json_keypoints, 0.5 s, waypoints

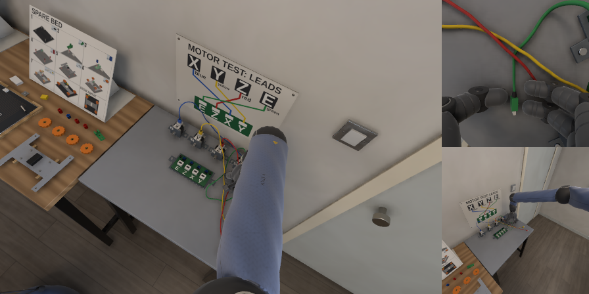R 873 -544 3, -1 -1 -100, 62 78 -1, 20, tips 0 -22 158, 15 21 160, -15 21 160. Base. Camera 493 -522 838, 54 12 -83, 43 -89 15
{"arm": {"points": [873.2, -543.8, 122.9, 860.1, -560.3, 3.1, 885.1, -528.6, 2.8], "thumb": [0.0, -22.0, 158.2], "index": [15.2, 20.7, 159.6], "middle": [-15.2, 20.7, 160.1]}, "base": [0.0, 0.0, 0.000]}

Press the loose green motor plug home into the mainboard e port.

{"arm": {"points": [869.1, -543.7, 123.0, 855.1, -561.5, 3.2, 882.0, -527.3, 2.8], "thumb": [0.0, -22.8, 158.2], "index": [15.2, 24.8, 160.9], "middle": [-15.2, 21.0, 160.0]}}
